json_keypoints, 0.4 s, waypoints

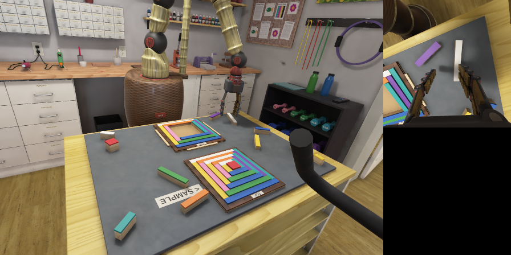R 364 347 930, 1 -1 -100, 16 99 -1, 64. Base. Camera 1253 -233 1322, -83 34 -44, 34 94 9
{"arm": {"points": [363.5, 348.5, 1050.3, 357.6, 305.6, 930.7, 370.7, 388.9, 930.0]}, "base": [0.0, 0.0, 0.000]}

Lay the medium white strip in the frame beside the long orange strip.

{"arm": {"points": [351.7, 383.5, 1044.6, 342.9, 341.8, 924.7, 360.7, 424.3, 924.4]}, "base": [0.0, 0.1, 0.000]}
